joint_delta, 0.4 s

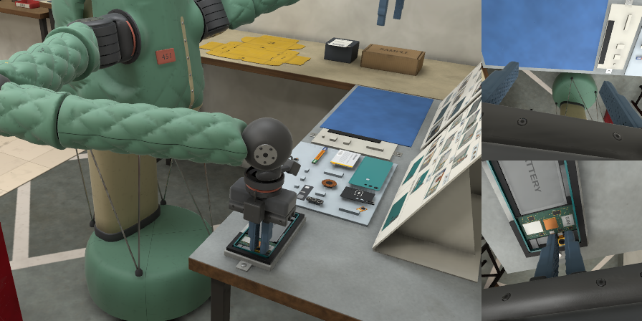R joints 98 62 -99 94 -87 87 -67, 806 -469 33, 0 0 -100, 99 17 0, 10. L joints 119 56 -95 106 -69 104 -128, 694 315 317, 0 0 -100, 0 -100 0, 110. Torso joints 488. Camera 1212 -1102 600, -52 72 -46, 80 60 3

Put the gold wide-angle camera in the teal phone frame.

R500499500501499500502498
